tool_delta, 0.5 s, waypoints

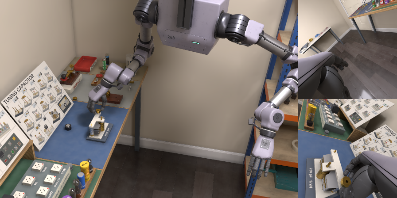R -223 1052 1450, 0 100 1, -82 0 -57, 29, tips 15 25 124, 22 69 125, 5 69 125, -11 40 63, -27 39 56. L 487 1031 1057, 0 100 0, 43 0 90, 96, tips 15 12 123, 26 -105 124, 5 -106 125, -16 -106 122, -40 -102 103. Base. Camera 1158, 2 56 83, 100 -4 0

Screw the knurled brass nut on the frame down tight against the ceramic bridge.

R500499499499501375501t500500500i500500500m500500500r500500502l500499503 L501500500500500500500 B500500500
